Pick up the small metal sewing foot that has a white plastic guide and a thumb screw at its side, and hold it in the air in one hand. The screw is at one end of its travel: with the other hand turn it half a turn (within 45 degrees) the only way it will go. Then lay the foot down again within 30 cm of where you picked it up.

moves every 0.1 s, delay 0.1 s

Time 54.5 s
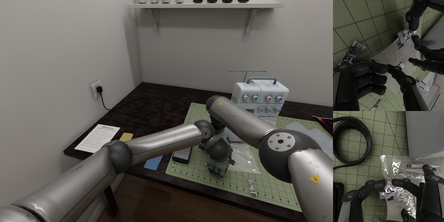C534 R562641394512596525599490491011t500485629i523582644m500514632r477581644e561556303 L566642370538582544553442562000t500501646i523489608m500489609r477489608e464589329

R501499492
R500500492
R500500493
hold
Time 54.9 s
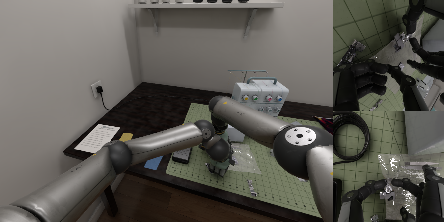C534 R562642391512596525599490491011t500485629i523582644m500514632r477581644e567553303 L566642370538582544553442562000t500500645i523489608m500489609r477489608e464589329

hold
hold
R499499497
R497499497
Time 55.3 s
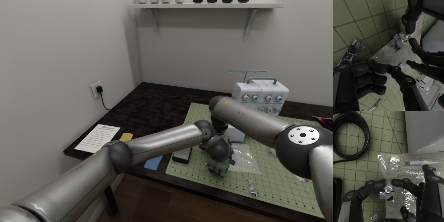C534 R562642391512596525599490491011t500485629i523582644m500514632r477581644e568553302 L566642370538582544553442562000t500500645i523489608m500489609r477489608e464589329

R495499497
R494499497
R494499497
R495498497
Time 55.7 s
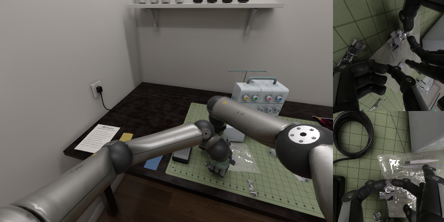C534 R560641390512596525599490491011t500485629i523582644m500514632r477581644e568552303 L566642370538582544553442562000t500499645i523489608m500489609r477489608e464589329

R495497498 Lt500494498
R495496499
Lt500495498
hold
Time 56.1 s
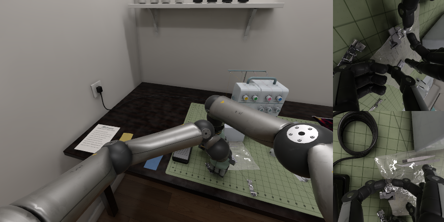C534 R558641390512596525599490491011t500485629i523582644m500514632r477581644e567552303 L566642370538582544553442562000t500499645i523489608m500489609r477489608e464589329

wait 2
R500498499
R501497499 Lt500496498
R503495500499500501500
R504494501498500501500
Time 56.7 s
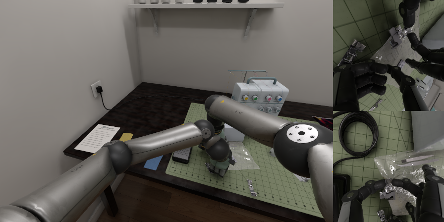C534 R558640390512596525599490491011t500485629i523582644m500514632r477581644e567551303 L566642370538582544553442562000t500499645i523489608m500489609r477489608e464589329

R504493502498500501500
R504493502498500501500 Lt500497498
R504493501498500501500
R504493501499499501500
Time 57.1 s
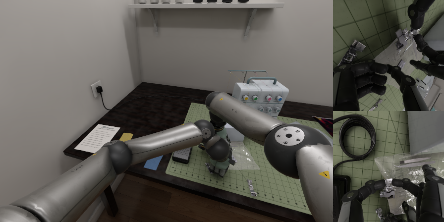C534 R560638392510597522599492491011t500485629i523582644m500514632r477581644e562553303 L566642370538582544553442562000t500499645i523489608m500489609r477489608e464589329

R503494501499499501500
R503495500498500501500t500507497i500498500m500491496r500499500
R501496500498500501500 Lt500496499
R502496500t500499503i500522485m500502505r500522485e501498500
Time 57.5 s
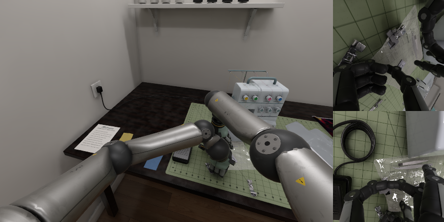C534 R561635393508598519600493493000t500490626i523581644m500504626r477580644e556556303 L566642370538582544553442562000t500500644i523489608m500489609r477489608e464589329

R502498498t500502502i500523485m500500503e505495500
Rt500503502e503499500
Rt500502499m500498499
Rt500502498i500499500m500496498r500499501
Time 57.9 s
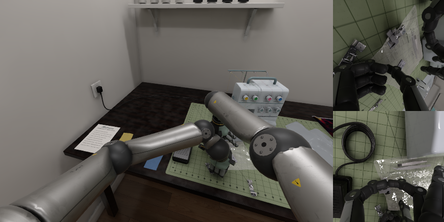C534 R561634394508598518600494493000t500490629i523601631m500505631r477600631e556555303 L566642370538582544553442562000t500500645i523489608m500489609r477489608e464589329

Rt500502498i500497503r500496503 L500499499500500500500
Ri500496504r500495504
Ri500494505
Ri500496503r500495504 Lt500499500
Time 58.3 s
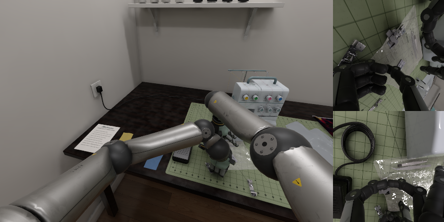C534 R561634394508598518600494493000t500490629i523600632m500505630r477598633e556555302 L566641369538581544553442562000t500498644i523489608m500489609r477489608e464589328

Rr500495504
Ri500503498m500498499
Rt500507502i500498502m500497502r500489507 Lt500500499
Rt500520506i500476513m500503513r500473514
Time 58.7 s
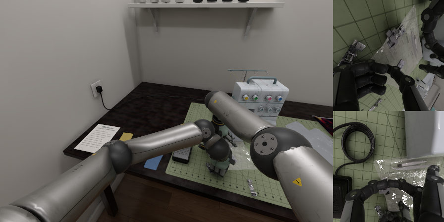C534 R561634394508598518600494493000t500490629i523592638m500505630r477593637e556554302 L566641369538582544553442562000t500498645i523489608m500489609r477489608e464589328

Rt500535505i500441520m500505521r500440519 Lt500501500
Rt500545497i500427517m500503520r500430514 L500500499
Rt500540490m500498512r500446507
Rt500530485m500491503 Lt500501501
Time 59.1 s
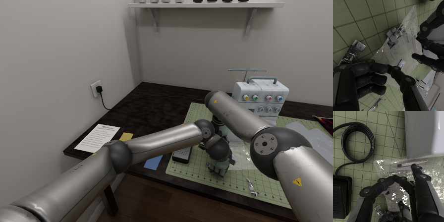C534 R561634394508598518600494493000t500510642i523548656m500519653r477546656e556554302 L566641369538582543553442562000t500499644i523489608m500489609r477489608e464589328

Rt500518488i500484498m500490500r500488499
Rt500515487i500489497m500484497r500489497
Rt500501496i500488487m500473487r500485487
Rt500487501i500492470m500475470r500491469 Lt500501500
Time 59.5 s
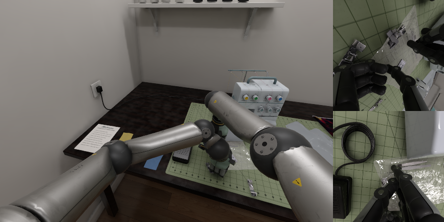C534 R561634394508598518600494493000t500522642i523513656m500532658r477515656e556554303 L566641369538582543553442562000t500500645i523489608m500489609r477489608e464589328

Rt500479502i500501460m500483459r500501457
Rt500476504i500508466m500485460r500509465
Rt500480505i500509479m500487470
Rt500488502i500504491m500497486r500504493
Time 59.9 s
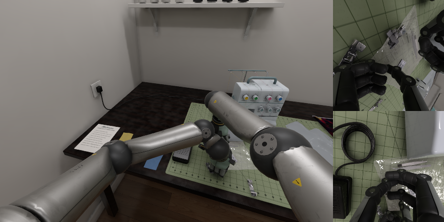C534 R561634394508598518600494493000t500508641i523505618m500520628r477505615e556555302 L566642369538582543553442562000t500500645i523489608m500489609r477489608e464589328

Ri500503497m500502497r500503498
Rt500499499i500502498m500500496
R501499496500501501500m500498495 Lt500500501
R502499496500504502500t500501502e506497500
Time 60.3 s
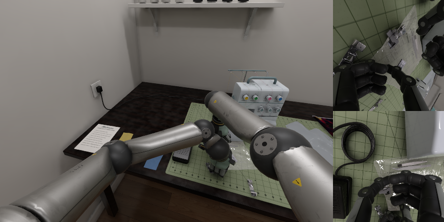C534 R561634394508598518600494493000t500498643i523510609m500515613r477511609e556554302 L566642369538582543553442562000t500500645i523489608m500489609r477489608e464589328

R505498496501507505500m500498498
R507497496502510507500
R509498495501513509500t500501500
R510498495501514510500t500501500
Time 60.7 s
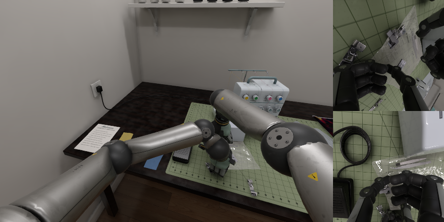C534 R563634393503598519599500483000t500498645i523511608m500513609r477511609e562551303 L566641369538582543553442562000t500500646i523489608m500489609r477489608e464589328

R511498495500514511500t500501500m500499499
R511497495500514511500t500502500
R511499495500515510500m500499499
R512499495499515510500m500499500 Lt500500499
